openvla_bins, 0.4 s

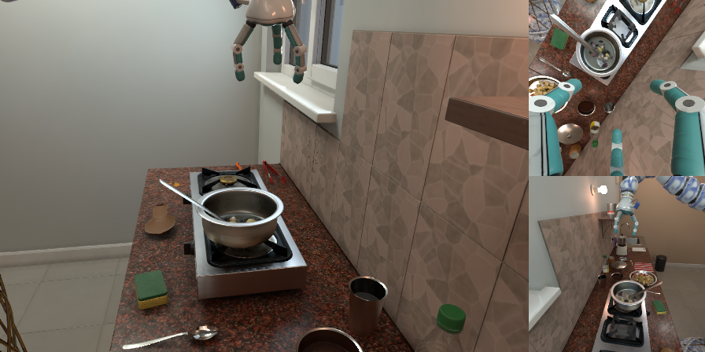R 15 -211 736, 4 80 60, 95 -22 24, 108, tips 0 -64 148, 53 31 148, -53 31 148. Camera 1403, 3 -93 -37

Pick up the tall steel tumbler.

153 134 103 159 207 162 217 128 120 127 137 133 127 119 133 127
